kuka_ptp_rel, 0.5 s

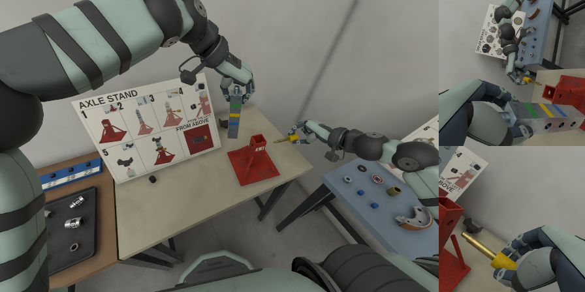R joints 139 106 57 124 44 -1 -72, 459 -334 136, 35 39 -85, 90 12 42, 15, tips 13 25 104, 20 53 105, 5 53 105, -8 32 49. L joints 136 1 63 66 22 -56 -87, 491 -125 297, 21 -7 -98, 24 97 -2, 25, tips 14 -19 104, 20 -57 105, 5 -57 105, -9 -37 47. Torso joints 625. Base. Camera 130 -16 553, 62 -11 -77, -17 -99 0

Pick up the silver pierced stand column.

R: PTP_REL {A1 0.00, A2 -0.26, A3 -0.14, A4 0.03, A5 -0.14, A6 0.17, A7 0.17}
R: GRIP(0.1)
L: PTP_REL {A1 5.39, A2 -10.33, A3 3.82, A4 0.41, A5 6.68, A6 16.60, A7 16.42}
L: GRIP(9.7)
L: SET_index({index_x -0.4, index_y 1.0, index_z -0.7})
